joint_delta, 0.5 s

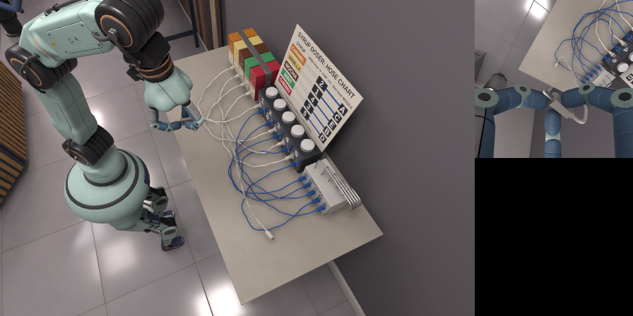R joints 48 3 60 5 105 -50, 297 -285 597, 12 -10 -99, 99 7 11, 15, tips 0 -15 131, 15 9 132, -13 6 131. Torso joints 316. Base. Camera 259 -666 1086, 20 45 -87, 92 -40 -1

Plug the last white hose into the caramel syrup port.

R475458534504492578485t500501499i495497497m505501498 B500500500
